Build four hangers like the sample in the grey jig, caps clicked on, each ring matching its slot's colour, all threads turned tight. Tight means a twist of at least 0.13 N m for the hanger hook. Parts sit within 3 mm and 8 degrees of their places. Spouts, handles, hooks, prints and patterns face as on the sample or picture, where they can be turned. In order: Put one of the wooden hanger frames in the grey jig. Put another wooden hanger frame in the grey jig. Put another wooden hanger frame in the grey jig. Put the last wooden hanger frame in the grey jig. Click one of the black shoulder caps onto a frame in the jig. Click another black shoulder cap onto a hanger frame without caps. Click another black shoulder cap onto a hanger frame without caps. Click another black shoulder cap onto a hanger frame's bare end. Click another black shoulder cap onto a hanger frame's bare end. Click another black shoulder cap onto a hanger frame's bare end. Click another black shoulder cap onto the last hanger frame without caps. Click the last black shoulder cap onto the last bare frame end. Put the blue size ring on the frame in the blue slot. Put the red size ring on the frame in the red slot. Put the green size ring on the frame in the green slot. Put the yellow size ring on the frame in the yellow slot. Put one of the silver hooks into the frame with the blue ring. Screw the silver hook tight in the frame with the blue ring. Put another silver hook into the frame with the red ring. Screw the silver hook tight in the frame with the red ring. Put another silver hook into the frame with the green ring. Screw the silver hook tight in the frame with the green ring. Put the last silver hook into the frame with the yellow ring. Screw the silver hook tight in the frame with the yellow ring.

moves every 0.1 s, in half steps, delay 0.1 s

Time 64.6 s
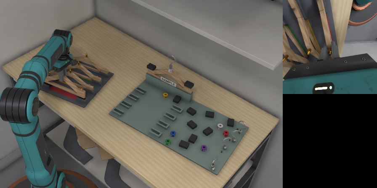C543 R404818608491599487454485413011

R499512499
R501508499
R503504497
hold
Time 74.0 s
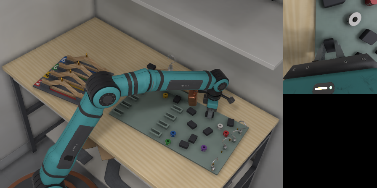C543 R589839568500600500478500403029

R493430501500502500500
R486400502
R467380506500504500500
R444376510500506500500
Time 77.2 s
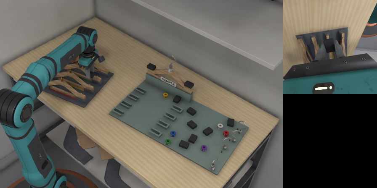C543 R437807605501600500460500408029

R358498534501504501500
R358496534501504501500
R358498534501504501500
R357500533501504501500
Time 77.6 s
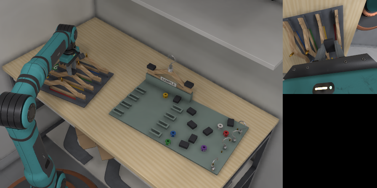C543 R414807610501600500458500409029

R357506533500506503500
R360512533
R368528531500504503500
R384540527501504501500
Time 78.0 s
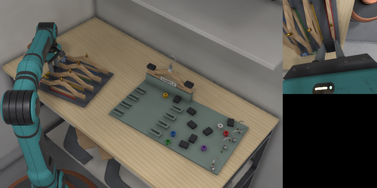C543 R391808616501600500455500411029

R417544519501504501500
R448542512
R477528505
hold
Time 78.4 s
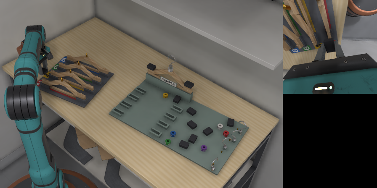C543 R377816619501600500453500412029

hold
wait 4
R503498497
hold
hold
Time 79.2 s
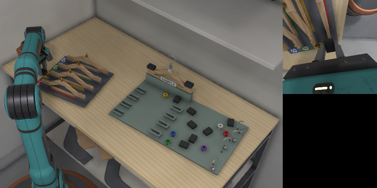C543 R377817619500600500453500412029

R501498499
hold
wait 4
R503508497
R504520496
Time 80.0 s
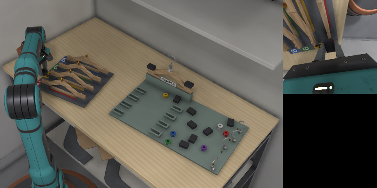C543 R377817620500600500453500412029

R504538496
R504548496
R503546497
R503538497
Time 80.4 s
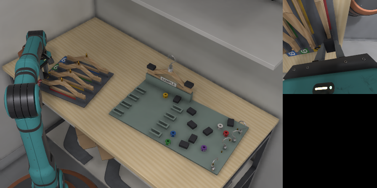C543 R378823619500600500453500412029

R501532499
R501532499
R500532497
R500536497
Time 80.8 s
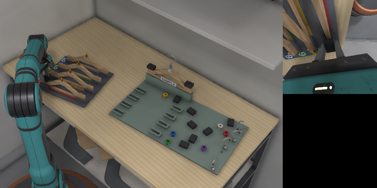C543 R378828619500600500453500412029

hold
hold
R500534497
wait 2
R500522497
R500510497
R500498497
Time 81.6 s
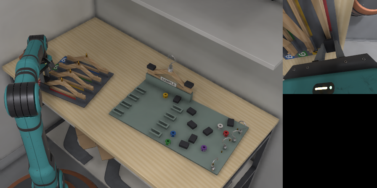C543 R378828619500600501453501412029

R500488497
R500486497
hold
hold
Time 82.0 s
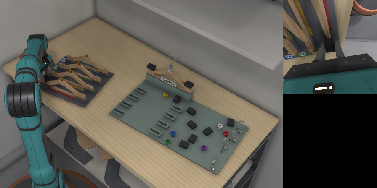C543 R378827619500600500453500412029

hold
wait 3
R500502497
R500508497
hold
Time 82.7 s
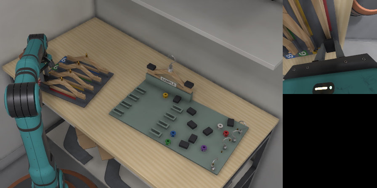C543 R378827619500600500453500412029

R501504499500500500518
hold
hold
R500498497
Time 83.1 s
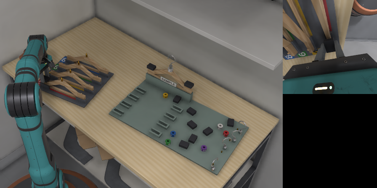C543 R378828619500600500453500412029

hold
hold
hold
hold
R500482497
